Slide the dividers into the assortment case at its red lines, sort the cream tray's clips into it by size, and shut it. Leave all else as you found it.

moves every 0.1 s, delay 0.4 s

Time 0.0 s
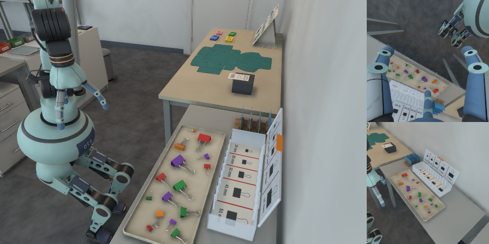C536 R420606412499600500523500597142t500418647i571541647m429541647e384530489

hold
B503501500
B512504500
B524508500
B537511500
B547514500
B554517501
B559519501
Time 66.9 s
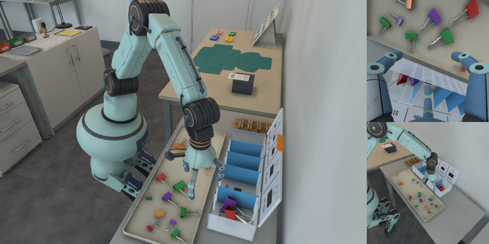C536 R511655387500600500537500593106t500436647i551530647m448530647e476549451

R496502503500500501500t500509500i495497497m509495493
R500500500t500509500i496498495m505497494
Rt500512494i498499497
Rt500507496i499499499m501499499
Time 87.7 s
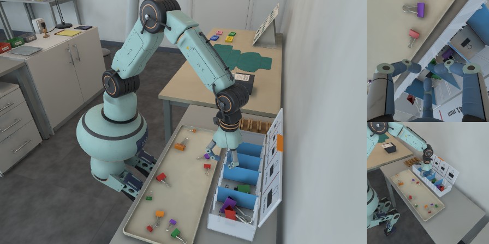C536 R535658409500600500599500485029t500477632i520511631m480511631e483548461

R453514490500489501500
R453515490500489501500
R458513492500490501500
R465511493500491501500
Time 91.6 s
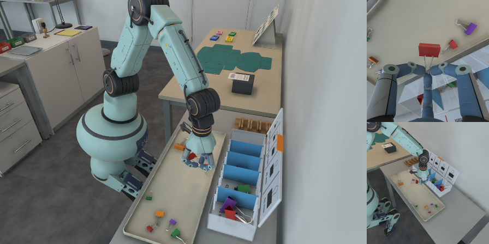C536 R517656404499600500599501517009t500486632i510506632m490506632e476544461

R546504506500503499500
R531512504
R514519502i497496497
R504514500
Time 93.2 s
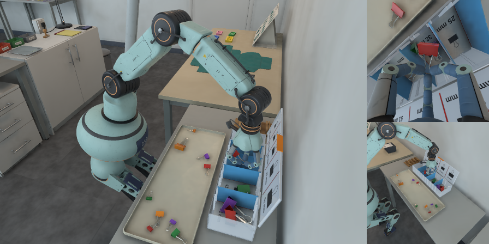C536 R553658408500600500600500509011t500485632i512506632m489506632e493558457

hold
R488500510500496500500t500498500i502501500m498501500
R475500520500490500500t500489501i512507504m488507504
R466499527500486500500t500485506i514508507m486508507
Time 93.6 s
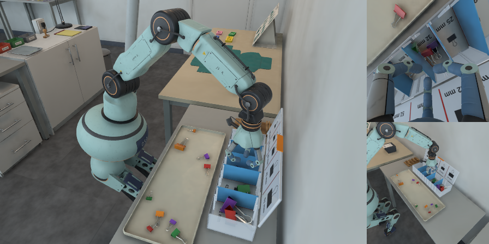C536 R553656408500600500600500509025t500479632i518510632m482510632e492557457

R462500530500485500500t500487506
R460500531500484500500i505503503
R459500532500484501500
R459502533500484501500
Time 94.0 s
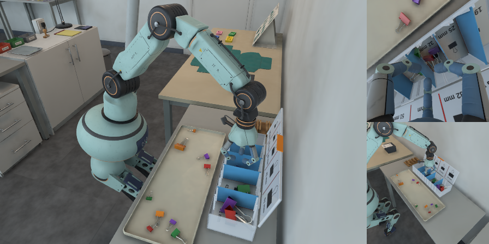C536 R548656412500600500599500516033t500475633i521512633m479512633e489552460

R461506531501484501500
R460510531501484501500
R460513531500484501500
R461514531500484501500
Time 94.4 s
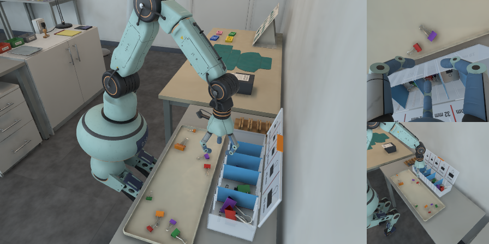C536 R531656426501600499592500539058t500463639i532518639m468518639e477542470

R463514530500484501500
R467512526500486500500
R473509521501489500500
R485505511501494501500
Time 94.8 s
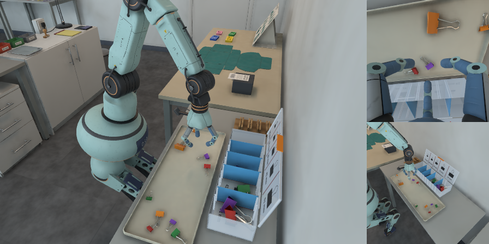C536 R513660440500600499580500560059t500462639i532518639m468518639e467535479

R496502503
hold
hold
hold
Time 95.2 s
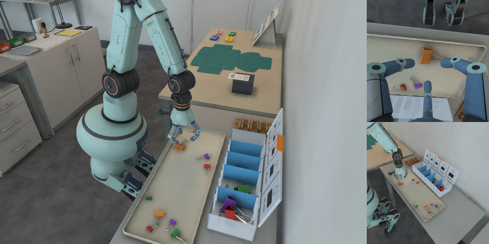C536 R499665451501600500566500575059t500462639i532518639m468518639e460533484

R501513500502498501500t500503498i496498494m504498494
R501525500505496502500t500506494
R501527499505496502500i496498495m504498495
R501520499503498501500i496498498m504498498
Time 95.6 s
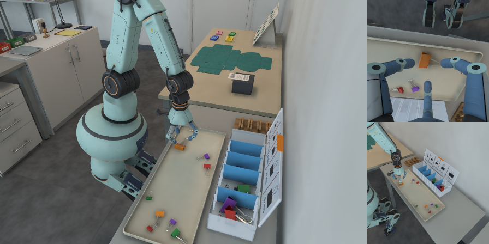C536 R498666452500600500565500576059t500462639i532518639m468518639e460533484

R500512500i496498499m504498499
R500507500t500501500i495497500m505497500
Rt500502500i496497500m505497500
Rt500503500i496497500m504498500
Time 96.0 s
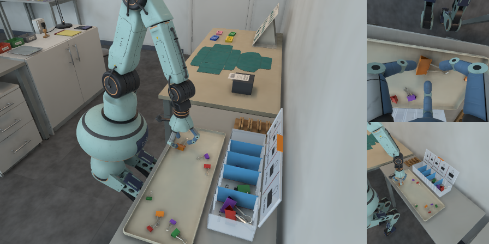C536 R498674452497600505561497579049t500468634i528516633m472516633e469536478

Rt500503500i496497500m505497500
Rt500504500i495498500m505497500
Rt500506500i495498500
Rt500502499i499500499m502499499
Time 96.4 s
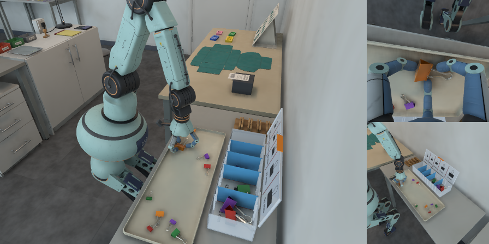C536 R498678452497600507561497579039t500469633i522513633m477513633e472538475

Rt500503498i496498497m504497497
Rt500505496i494496495m507495494
Ri494496496m507495495
Rt500503498i498498499m502498499
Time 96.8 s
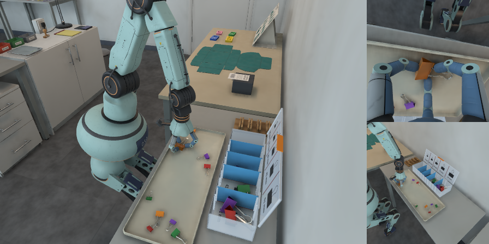C536 R498678452497600506561497579032t500472634i519511633m480512634e472538475

R500498499m499498501
R504485494500501500500t500504498i499497499
R509473487500503500500i498498498m501498499
R517472474499507500500
